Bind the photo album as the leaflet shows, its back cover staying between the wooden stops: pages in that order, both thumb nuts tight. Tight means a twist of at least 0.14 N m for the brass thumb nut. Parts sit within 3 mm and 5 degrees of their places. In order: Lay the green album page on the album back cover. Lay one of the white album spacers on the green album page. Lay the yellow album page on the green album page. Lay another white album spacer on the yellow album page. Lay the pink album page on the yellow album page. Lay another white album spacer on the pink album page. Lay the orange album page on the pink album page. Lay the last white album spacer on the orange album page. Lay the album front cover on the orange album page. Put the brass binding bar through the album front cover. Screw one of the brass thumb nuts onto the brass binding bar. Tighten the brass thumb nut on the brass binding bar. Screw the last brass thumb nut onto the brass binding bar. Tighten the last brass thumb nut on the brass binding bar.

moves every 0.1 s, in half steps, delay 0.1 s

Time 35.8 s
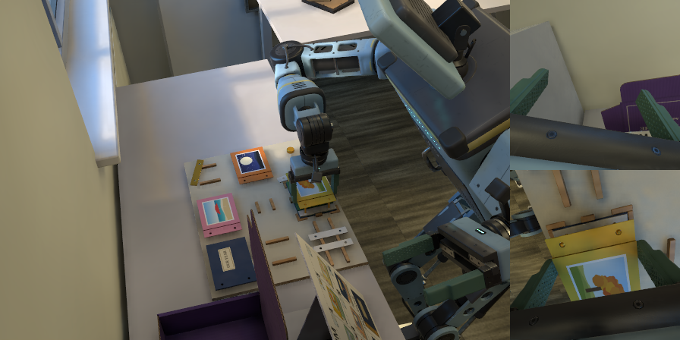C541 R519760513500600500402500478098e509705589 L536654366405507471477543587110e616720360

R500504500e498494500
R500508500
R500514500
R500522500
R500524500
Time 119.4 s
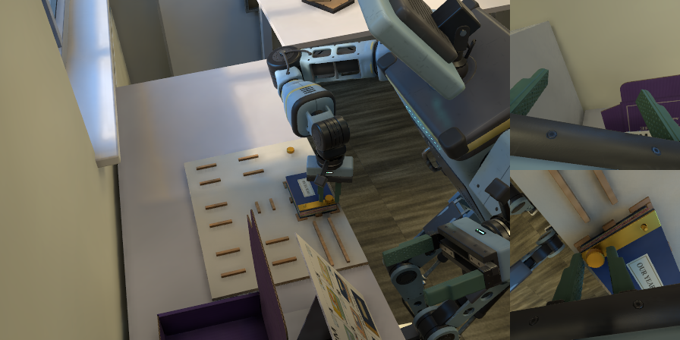C541 R529760508500600500400500492029e506705582 L536654366405507471477543587110e616720360

R500500500500382500500
R500498500500382500500e496478500
R500500500500382498500
R500500500500382498500
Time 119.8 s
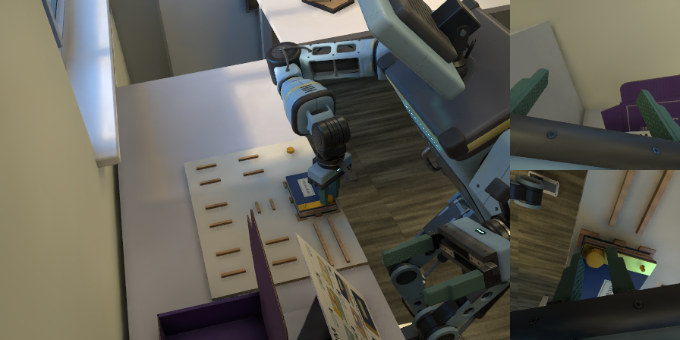C541 R529760508500600500442500418029e506701582 L536654366405507471477543587110e616720360

R500500500500382500500
R500500500500380500500e498482498
R500500500500382500500
R498500500502382500500
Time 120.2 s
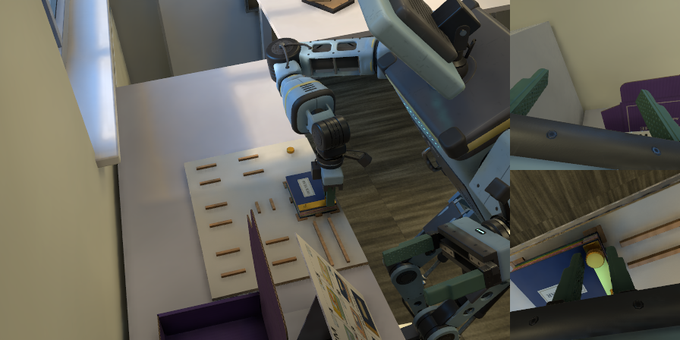C541 R529760508500600500527500404029e506698581 L536654366405507471477543587110e616720360

R498500500502382500500
R500498500500380498500
R502500500500382498500e498482498
R500500500500386500500
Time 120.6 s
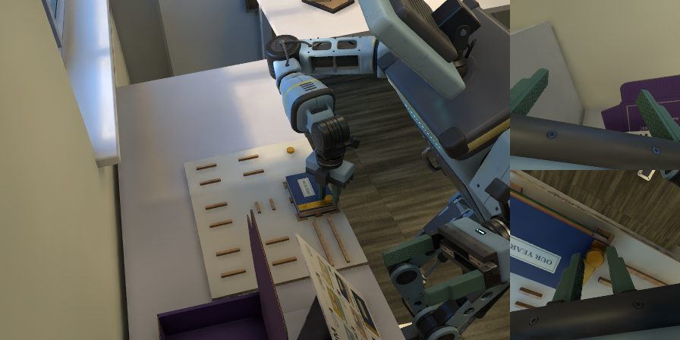C541 R529760508500600500591500458029e505696581 L536654366405507471477543587110e616720360

R500500500502406500500
R500500500502434500500
R500500500500464500500
hold
